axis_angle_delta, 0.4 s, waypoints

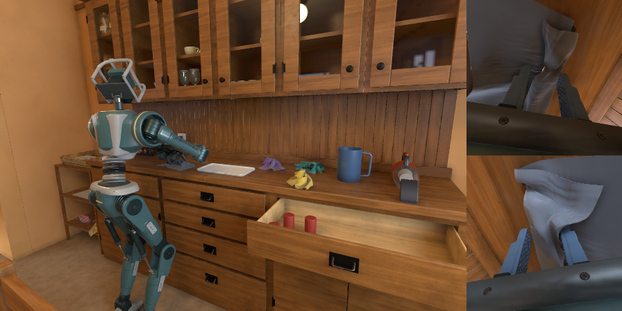R 449 -19 214, 64 1 -77, -77 -2 -64, 37. L 449 97 213, 63 1 -78, 78 1 63, 36. Base. Camera -770 -1289 599, 80 56 -20, 57 -82 -3

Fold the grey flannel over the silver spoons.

right position: -0.3 0.1 0.4; rotation: 0.03 1.00 -0.01 3.7; gripper: 4.8
left position: -0.3 -0.1 0.4; rotation: -0.10 0.98 0.15 3.2; gripper: 4.8
base: 0.0 0.0 0.0
